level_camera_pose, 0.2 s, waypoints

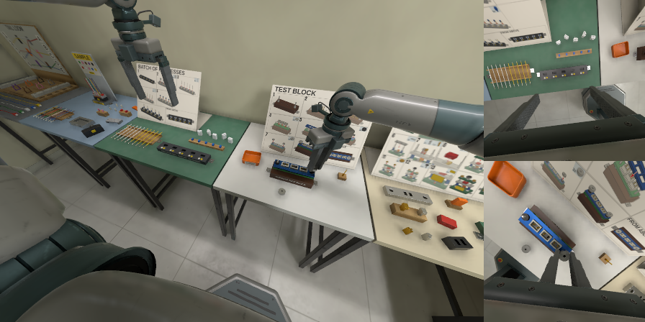R 272 452 400, 0 100 -1, 97 0 26, 25. L -289 253 537, 0 100 0, 94 0 -35, 128. Camera 1324, 0 73 69, 100 0 0
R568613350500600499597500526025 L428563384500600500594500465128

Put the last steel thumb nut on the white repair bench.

R568611350500600499597500526013
